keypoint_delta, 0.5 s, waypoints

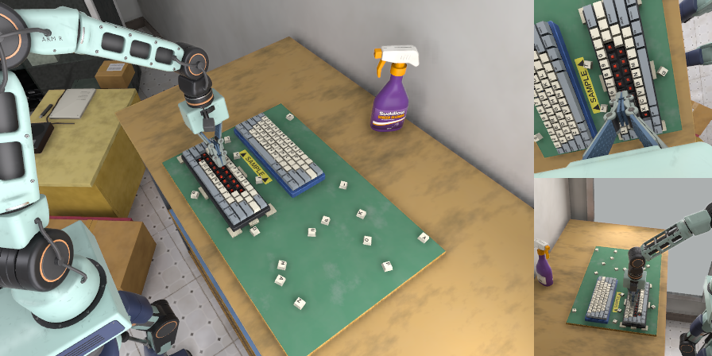R -183 721 665, 7 99 -10, -84 1 -55, 0. Base. Camera 1754, -6 77 63, 100 8 0

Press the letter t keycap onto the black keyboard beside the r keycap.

R535486477499501552471501495 B500500500
